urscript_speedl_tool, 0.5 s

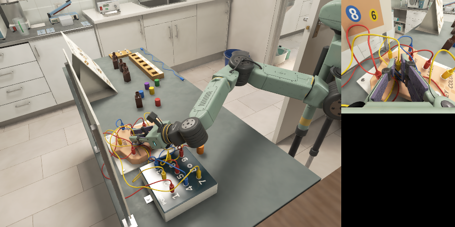R -161 536 581, -81 41 42, 46 -2 89, 13. Base. Camera 611, -4 60 80, 100 7 0

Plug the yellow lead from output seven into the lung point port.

speedl(in_tool([-0.028, 0.000, 0.011, 0.01, 0.02, 0.00]), a=5)
rq_move(242)
set_base([0.000, 0.000, 0.000])
